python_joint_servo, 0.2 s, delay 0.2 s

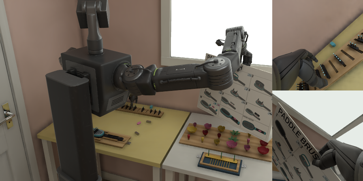R joints 121 71 -105 93 86 -68 23, 558 -402 1282, 0 0 -100, 100 0 0, 0, tips 12 30 105, 16 42 105, 4 41 103, -11 38 102, -23 41 92. L joints 26 22 -17 63 9 -51 30, 608 331 853, 0 0 -100, -94 -33 0, 38, tips 13 -4 104, 12 -74 105, 5 -36 62, -9 -34 56, -18 -33 50. Torso joints 871. Base. Camera -708 -958 1758, 66 64 -40, 68 -73 -4
right.servo_j([2.106, 1.238, -1.841, 1.619, 1.507, -1.193, 0.398])
right.gripper.move(0.000)
right.move_thumb(0.012, 0.030, 0.105)
right.move_index(0.016, 0.042, 0.105)
right.move_middle(0.004, 0.041, 0.103)
right.move_ring(-0.011, 0.038, 0.102)
right.move_little(-0.023, 0.041, 0.092)
left.servo_j([0.454, 0.382, -0.290, 1.092, 0.157, -0.888, 0.526])
left.gripper.move(0.038)
left.move_thumb(0.013, -0.004, 0.104)
left.move_index(0.012, -0.074, 0.105)
left.move_middle(0.005, -0.036, 0.062)
left.move_ring(-0.009, -0.034, 0.056)
left.move_little(-0.018, -0.033, 0.050)
torso.move(0.871)
base.move(0.000, 0.000, 0.000)

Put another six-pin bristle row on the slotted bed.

right.servo_j([2.108, 1.238, -1.840, 1.621, 1.506, -1.194, 0.399])
right.move_thumb(0.013, 0.045, 0.099)
right.move_index(0.016, 0.032, 0.102)
right.move_middle(0.004, 0.040, 0.102)
right.move_ring(-0.010, 0.035, 0.101)
left.servo_j([0.477, 0.352, -0.302, 0.965, 0.146, -0.787, 0.514])
left.move_index(0.012, -0.073, 0.105)
left.move_ring(-0.009, -0.033, 0.056)
left.move_little(-0.017, -0.033, 0.050)
base.move(0.000, 0.000, 0.001)
